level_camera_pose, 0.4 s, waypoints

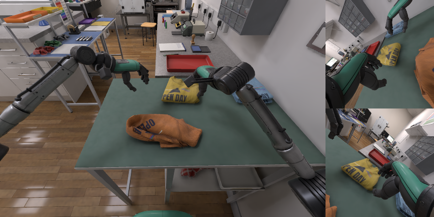R 141 324 430, -3 94 34, -10 -34 94, 50, tips 15 15 124, 21 79 125, 4 80 125, -13 80 122, -28 82 109. L -95 323 448, 22 96 16, -78 27 -56, 42, tips 15 -19 124, 21 -75 126, 4 -75 125, -13 -75 122, -28 -78 110. Base. Head 0 42. Camera 1353, 0 72 69, 100 0 0
R535581357497594534490466594050t500500500i500500500m500500500r500500500l500500500 L476581362522596516422527444042t500500500i500500500m500500500r500500500l500500500 B500500500 E500500

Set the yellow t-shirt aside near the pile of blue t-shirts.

R533596365508593537519462591050l500499500 L499598366526595516419531450042t500499500i500501500l500501500 E500501
